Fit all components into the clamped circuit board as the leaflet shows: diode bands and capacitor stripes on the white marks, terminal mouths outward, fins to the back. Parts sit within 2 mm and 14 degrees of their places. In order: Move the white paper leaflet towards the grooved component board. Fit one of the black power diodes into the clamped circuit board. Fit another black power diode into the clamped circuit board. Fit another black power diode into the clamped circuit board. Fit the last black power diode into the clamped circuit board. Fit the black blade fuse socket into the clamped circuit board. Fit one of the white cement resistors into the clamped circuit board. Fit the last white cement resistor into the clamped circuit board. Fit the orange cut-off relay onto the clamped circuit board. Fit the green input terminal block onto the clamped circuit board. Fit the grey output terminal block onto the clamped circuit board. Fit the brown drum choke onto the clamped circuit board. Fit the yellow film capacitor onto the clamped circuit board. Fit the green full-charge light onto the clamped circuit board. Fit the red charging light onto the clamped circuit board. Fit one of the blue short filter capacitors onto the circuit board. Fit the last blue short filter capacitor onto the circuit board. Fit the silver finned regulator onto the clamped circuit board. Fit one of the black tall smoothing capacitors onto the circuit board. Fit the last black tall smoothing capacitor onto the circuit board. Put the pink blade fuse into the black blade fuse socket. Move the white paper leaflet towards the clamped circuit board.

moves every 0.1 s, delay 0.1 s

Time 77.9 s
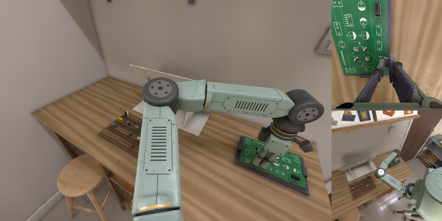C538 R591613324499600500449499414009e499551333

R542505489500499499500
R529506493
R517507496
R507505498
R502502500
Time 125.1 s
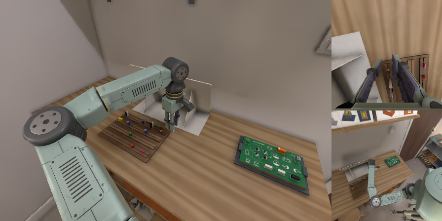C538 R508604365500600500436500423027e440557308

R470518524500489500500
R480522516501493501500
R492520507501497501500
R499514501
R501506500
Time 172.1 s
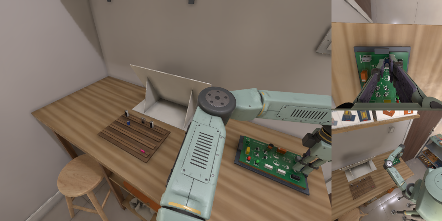C538 R625615321500600500450500414011e534555328

R500505500
R500503500
hold
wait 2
R500501500
R500503500
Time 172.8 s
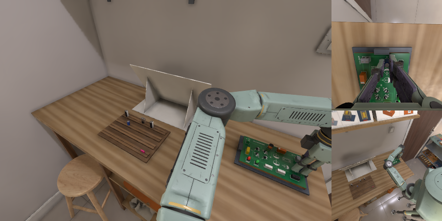C538 R625617321500600500450500414011e534556328

R500504500
R500503500
hold
hold
R500502500500500500510
hold
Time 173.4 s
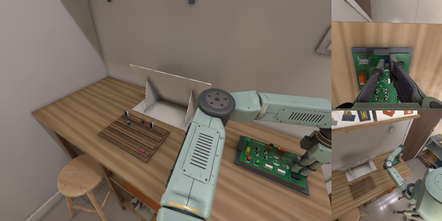C538 R625618321500600500450500414011e535557328

hold
hold
R500494500
R500484500
R495473502
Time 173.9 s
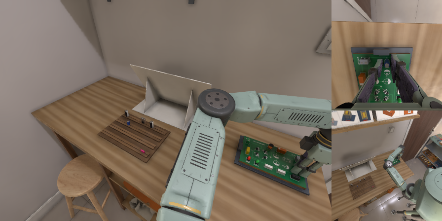C538 R625618321500600500450500414021e534557328

R486464505
R471468509
R458484513
R448496517500500501504
R447500518
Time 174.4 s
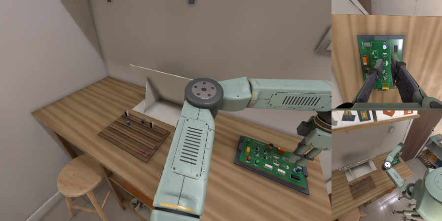C538 R614604325501600500450500414021e523550330

R445501518
R447501517
R446501518
R445500519
R445500519
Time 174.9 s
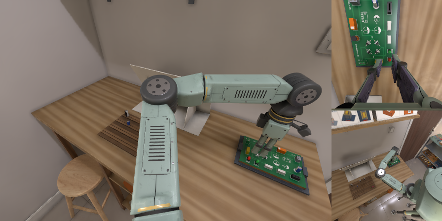C538 R589604333500600500450501414025e495549332

R448501519
R448501519
R446500519
R446500519500501500500
R447500520e458509482
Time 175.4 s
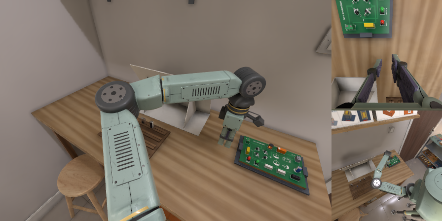C538 R557604344500600500450500414025e469551326

R446500521e461510481
R447500520
R447500520
R447500521
R447500521500500501500
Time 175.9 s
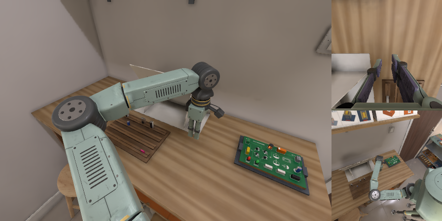C538 R529604354501600500449500414025e448556315

R447501520
R447501521
R448500521
R448500521
R448500521
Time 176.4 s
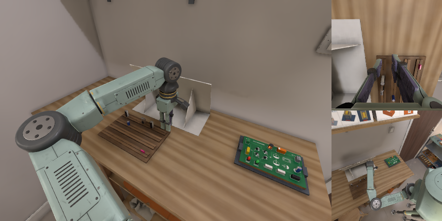C538 R501605365501600499449500414025e436559305

R448501521
R449502521
R448504522501501501500
R448506523
R452509521
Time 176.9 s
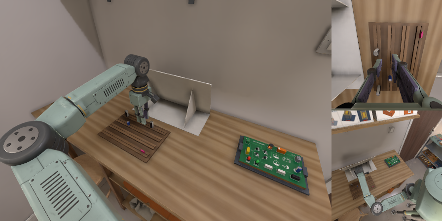C538 R474605377501600499448500415025e431561299

R457514519
R469516514
R482518509
R494513504
R499506501
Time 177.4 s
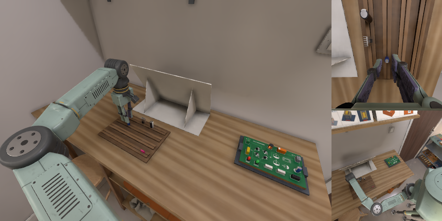C538 R455612385501600499448500415025e430565299

hold
hold
hold
R500507501
R500513501
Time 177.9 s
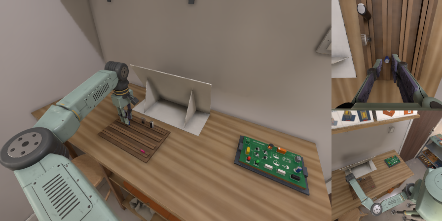C538 R454614385500600500448500415025e430565299

R501514500
R501510500
R500506500
R499504500
hold
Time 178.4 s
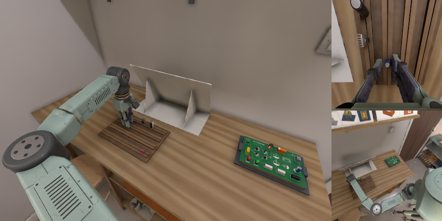C538 R454620385500600500448500415025e429568299

hold
R501500500500500500475
hold
R500500500
hold
